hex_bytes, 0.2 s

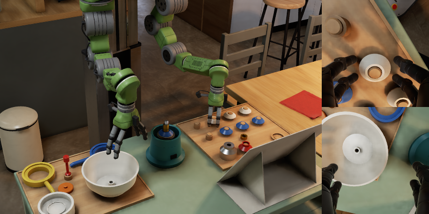R -102 961 1292, 0 100 0, 66 0 75, 126, tips 18 -74 147, 18 74 147, -18 74 147, -18 -74 147. L 262 1118 1699, 0 100 0, 16 0 99, 63, tips 19 39 146, 18 -40 146, -18 -40 146, -18 40 146. Base. Camera 1144, 1 53 85, 100 -2 0

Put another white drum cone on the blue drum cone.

80080080080080080000080080080080080080080080080080080080080A7FC7FF8008008008337FA7EC8008008128008008118008007E3800800800800
